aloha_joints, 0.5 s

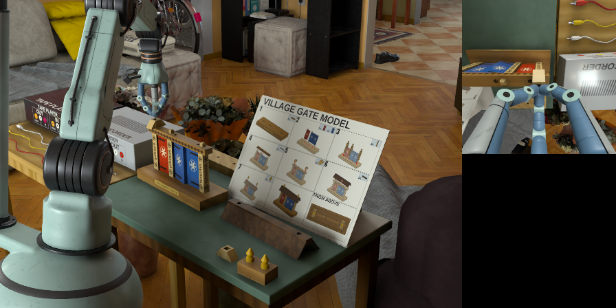R joints -26 21 86 -5 65 -19, 461 227 212, -1 0 -100, 69 73 0, 0, tips 0 -8 145, 7 4 145, -6 4 145. Torso joints 210. Base. Camera -877 -978 812, 76 53 -38, 57 -82 -1
[-0.460, 0.364, 1.495, -0.083, 1.130, -0.323, 0.00, 0.000, -0.008, 0.145, 0.007, 0.004, 0.145, -0.006, 0.004, 0.145, 0.210, 0.000, 0.000, 0.000]

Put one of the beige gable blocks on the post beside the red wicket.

[-0.460, 0.364, 1.496, -0.081, 1.123, -0.324, 0.04, 0.000, -0.011, 0.147, 0.010, 0.005, 0.146, -0.010, 0.005, 0.147, 0.210, 0.000, 0.000, 0.000]
